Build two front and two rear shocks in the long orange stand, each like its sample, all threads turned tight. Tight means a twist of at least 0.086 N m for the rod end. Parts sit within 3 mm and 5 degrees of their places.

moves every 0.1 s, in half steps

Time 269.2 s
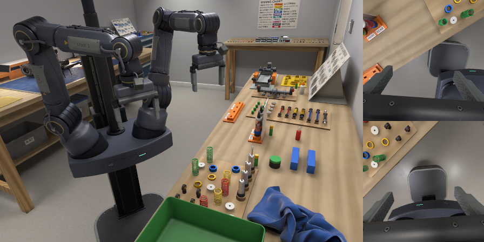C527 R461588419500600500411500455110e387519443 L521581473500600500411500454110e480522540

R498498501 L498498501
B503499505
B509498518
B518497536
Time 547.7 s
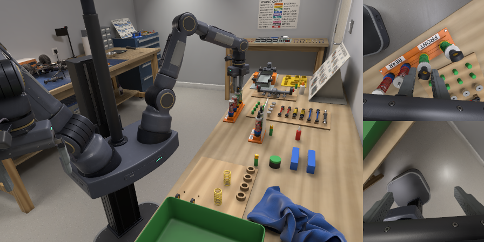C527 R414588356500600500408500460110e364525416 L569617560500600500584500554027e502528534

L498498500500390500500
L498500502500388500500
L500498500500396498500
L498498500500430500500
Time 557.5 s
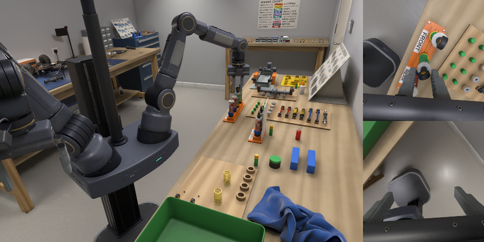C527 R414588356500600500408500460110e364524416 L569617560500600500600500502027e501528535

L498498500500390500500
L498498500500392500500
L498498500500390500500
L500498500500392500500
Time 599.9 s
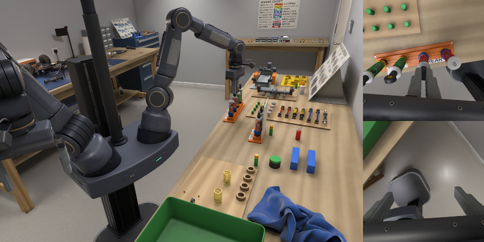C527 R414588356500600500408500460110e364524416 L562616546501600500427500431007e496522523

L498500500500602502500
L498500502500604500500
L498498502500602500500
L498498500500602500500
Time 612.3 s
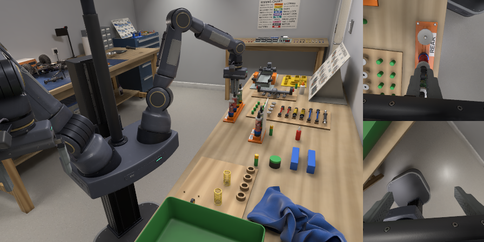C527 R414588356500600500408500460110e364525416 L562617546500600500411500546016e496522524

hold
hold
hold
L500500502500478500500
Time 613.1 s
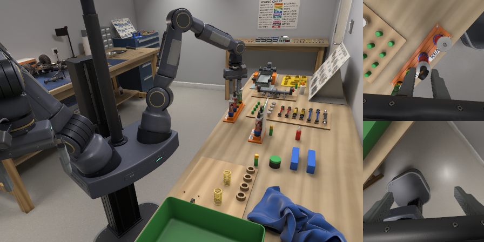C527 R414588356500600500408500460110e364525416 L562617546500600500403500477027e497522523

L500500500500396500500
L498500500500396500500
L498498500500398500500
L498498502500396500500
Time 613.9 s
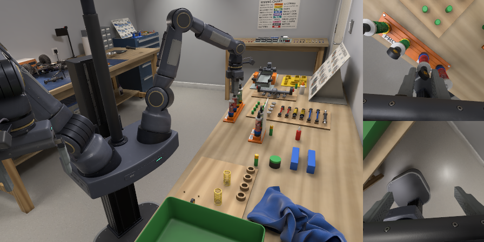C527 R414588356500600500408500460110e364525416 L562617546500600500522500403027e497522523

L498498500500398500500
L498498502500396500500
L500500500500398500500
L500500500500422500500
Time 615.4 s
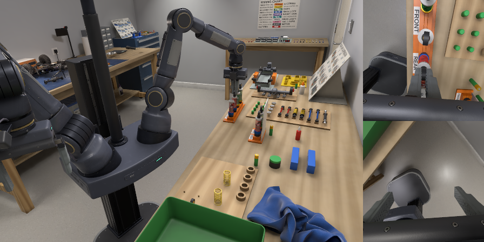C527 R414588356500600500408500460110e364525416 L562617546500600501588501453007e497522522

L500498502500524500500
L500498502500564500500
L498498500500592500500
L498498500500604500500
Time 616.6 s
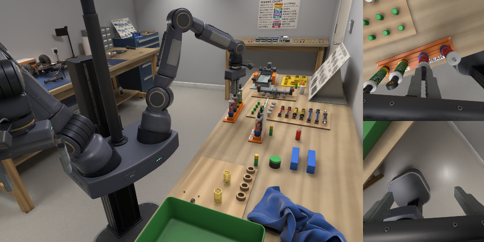C527 R414588356500600500408500460110e364525416 L562617546500600500416500446007e497522523

L498498500500606500500
L498498500500604500500
L498498502500604500500
L498498502500606500500
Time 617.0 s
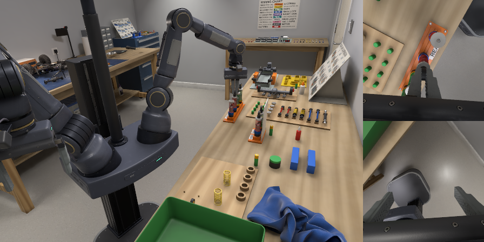C527 R414588356500600500408500460110e364525416 L562617546500600499402500520007e497522524

L498498500500584500500
L498500500500542500500
hold
hold
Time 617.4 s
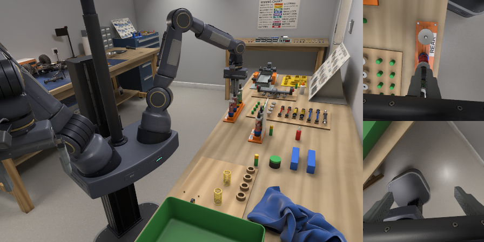C527 R414588356500600500408500460110e364524416 L563617546500600500411500545007e497522524

L498498500500518500508
L498498500500532500500
L498498500500526500500
hold
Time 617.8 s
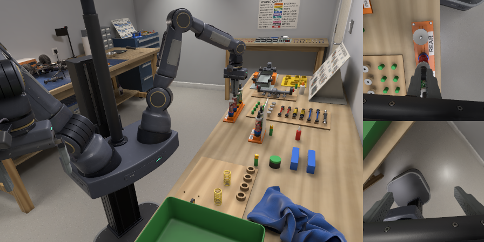C527 R414588356500600500408500460110e364525416 L562617546500600500419500558008e497522524

hold
L498500500500502500508
hold
hold
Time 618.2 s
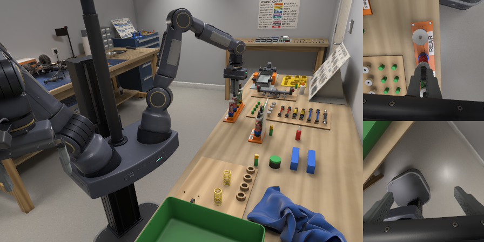C527 R414588356500600500408500460110e364524416 L562617546500600500419500559009e497522524

L498498500500500500518
hold
hold
L500500502
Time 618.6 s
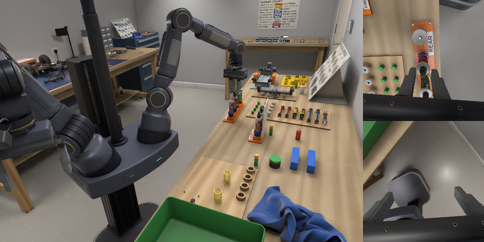C527 R414588356500600500408500460110e364525416 L562617546500600500419500559027e496522524

hold
hold
hold
L498482500
L498464498500500498497
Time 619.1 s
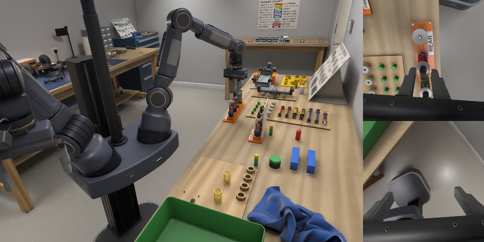C527 R414588356500600500408500460110e364525416 L562615546499600500419500559027e496522524

L494462490
L488470478
L479480452
L469488425
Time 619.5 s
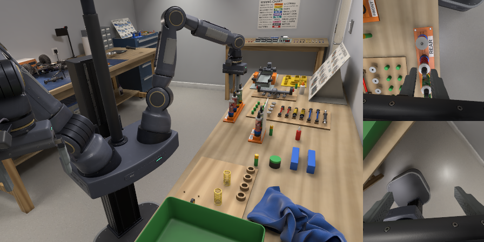C527 R414588356500600500408500460110e364525416 L560609540500600500419500559024e489520525

L464494409500498500500
L460498403
L458500399500496500500
L458500399
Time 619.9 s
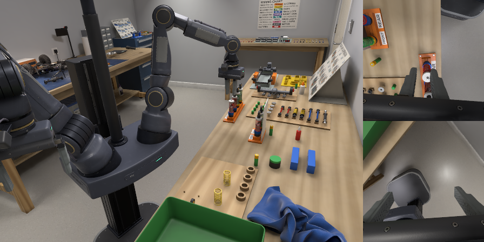C527 R414588356500600500408500460110e364525416 L552608519501600501418500557024e480519528

L460500399498496502500
L460500399
L460500399500496500500
L458500399500496500500
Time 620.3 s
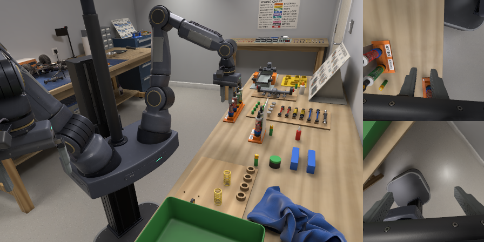C527 R414588356500600500408500460110e364525416 L543608496501600501417500555024e478520530

L460500401
L460500399498498502500
L460498399498496500500
L460498399498496500500
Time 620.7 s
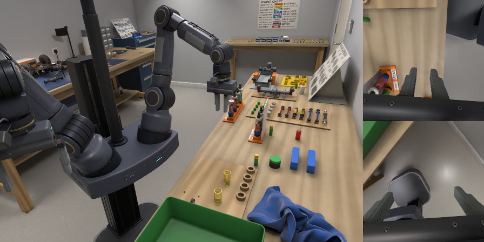C527 R414588356500600500408500460110e364525416 L534608474501600501416500554024e485520527

L460500401
L460500401498496502500
L460500399
L460500401500496500500
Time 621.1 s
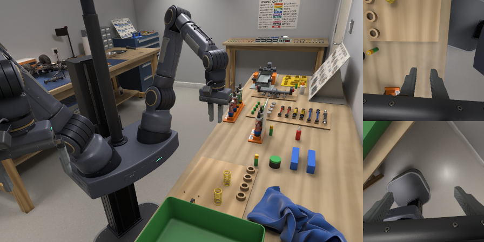C527 R414588356500600500408500460110e364525416 L525608451500600500414500552024e497521518

L460500401
L460498401498496500500
L460498403498496500500
L460500401
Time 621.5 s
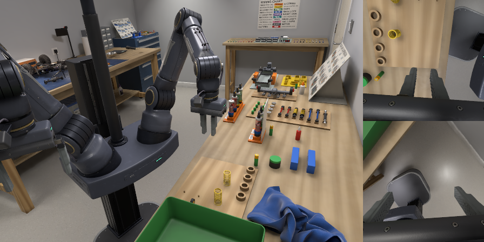C527 R414588356500600500408500460110e364525416 L516608429500600501413500549024e506524502

L460500401498498500500
L460502403498496500500
L460508403500496500500
L460516405
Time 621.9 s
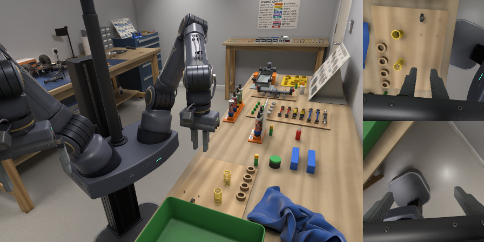C527 R414588356500600500408500460110e364525416 L507609407500600501412500547024e509529481

L462532409498498500500
L466548415498496500500
L475562436
L483570458
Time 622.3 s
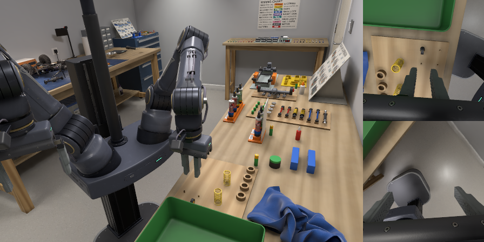C527 R414588356500600500408501460110e364525416 L500619388500600501411500545024e508537462

L492556480
L498536496
L500516504
hold
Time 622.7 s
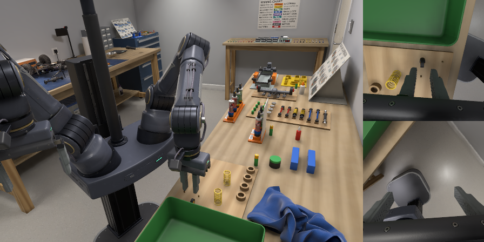C527 R414588356500600500408501460110e364525416 L499629385500600501411500545024e508541457

hold
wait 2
L502498504
hold
L502498504
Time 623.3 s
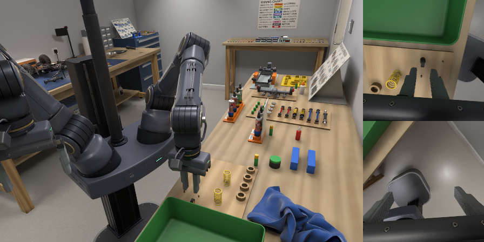C527 R414588356500600500408501460110e364525416 L499628386500600500411500545024e508541458

hold
hold
hold
L500512502
L500528502
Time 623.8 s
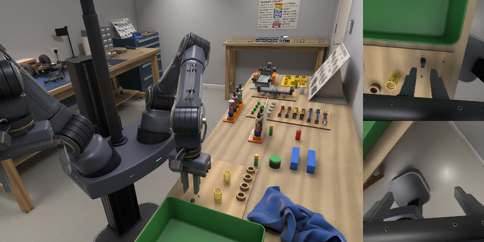C527 R414588356500600500408501460110e364525416 L499630386500600500411500545024e508541457

L502542502
L502550502
L500542502
L498530502
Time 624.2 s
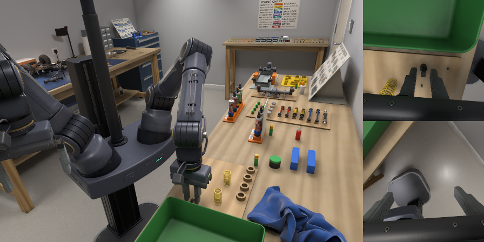C527 R414588356500600500408501460110e364525416 L499640386500600501411500545024e509544454

L500516502
L500508502
hold
hold
L500498502498500500476
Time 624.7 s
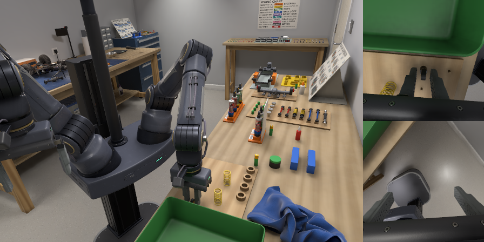C527 R414588356500600500408501460110e364525416 L499642385500600500411500545024e509545453

hold
hold
hold
hold
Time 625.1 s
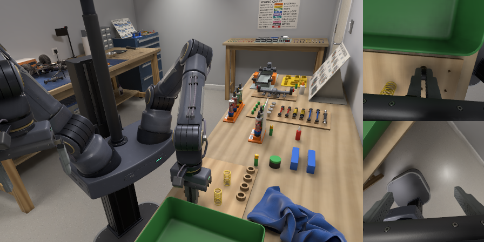C527 R414588356500600500408501460110e364525416 L499642385500600500411500545007e510545453

hold
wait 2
L500482504
L500462504
L502436508500498500500
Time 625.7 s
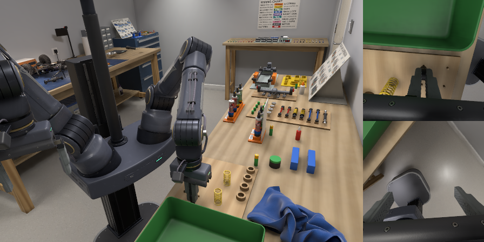C527 R414588356500600500408501460110e364525416 L499636386500600500411500545007e509544455

L506416516500492500500
L511410534500484500500
L517412552500476500500
L525428568502472500500
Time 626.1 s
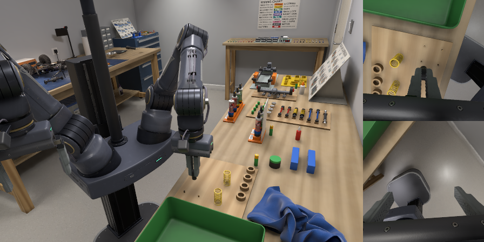C527 R414588356500600500408501460110e364525416 L502618394500600499405501532007e508534466

L530442581502468500500
L534456589500466500500
L536466597500466500500
L536478599500466500500
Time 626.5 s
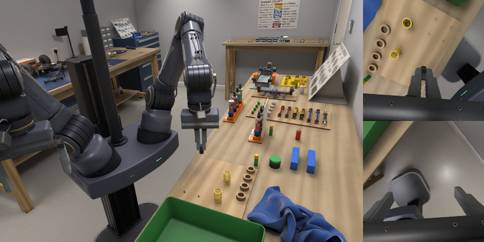C527 R414588356500600501408501460110e364525416 L510609414501600499400501507007e506526486

L538486599502466500500
L536492597502466502500
L536496599500466500500
L538498601500466500500
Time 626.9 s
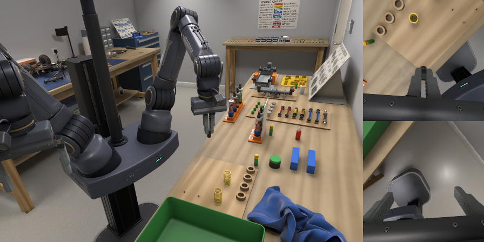C527 R414588356500600500408501460110e364524416 L518608435500600499402500481007e501522505

L536498599502468500500
L536498599502466500500
L536498597500466500500
L536500597500468500500
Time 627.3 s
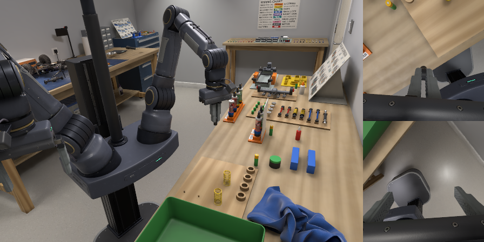C527 R414588356500600500408501460110e364524416 L527607457500600499410500456007e494520520

L538500601502466500500
L536498599502466500500
L536498599500466500500
L536498599500468498500
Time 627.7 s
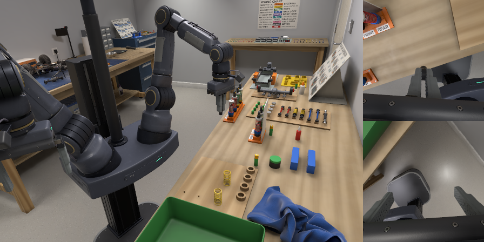C527 R414588356500600500408501460110e364524416 L535607478500600499425499434007e484520529

L538500601502466498500
L536500597502466500500
L538498599500466500500
L538498597500468500500
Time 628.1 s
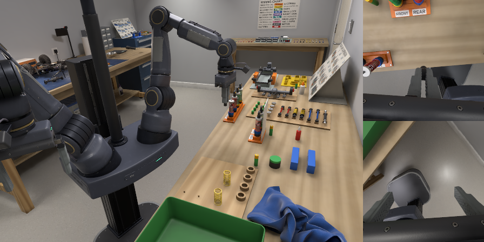C527 R414588356500600500408501460110e364525416 L543607500500600499444499417007e478521532

L538500599502466500500
L536500597502468500500
L536498595502472498500
L534498589500480498500
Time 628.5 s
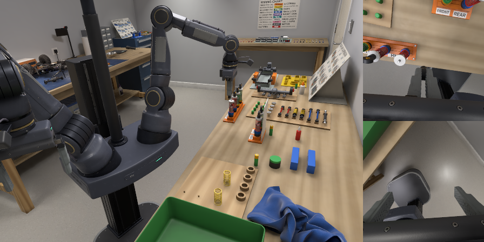C527 R414588356500600500408501460110e364525416 L552607521500600500464500407007e479520530

L531500579500488500500
L521500556502494500500
L513500536
L504498516
